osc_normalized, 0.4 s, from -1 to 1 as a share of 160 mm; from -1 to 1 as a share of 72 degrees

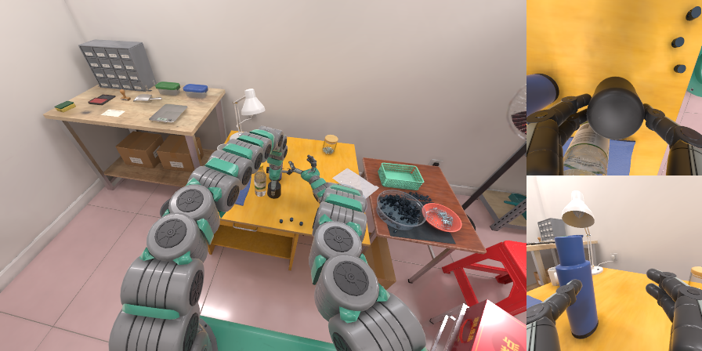R 934 -25 186, 87 50 0, 50 -87 0, 90, tips 0 -54 145, 12 53 147, -12 53 147. L 800 93 103, 0 0 -100, -100 -2 0, 64, tips 0 43 145, 12 -39 146, -12 -38 146. Camera 31 14 942, 70 13 -70, 17 -98 0

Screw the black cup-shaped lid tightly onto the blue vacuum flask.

[-0.024, 0.103, -0.019, 0.000, 0.000, 0.000, -0.43, 0.000, 0.000, 0.000, 0.000, 0.000, 0.000, 0.000, 0.000, 0.000, -0.001, 0.003, 0.594, -0.001, -0.001, 0.352, 0.22, 0.000, 0.000, 0.000, 0.000, 0.000, 0.000, 0.000, 0.000, 0.000]
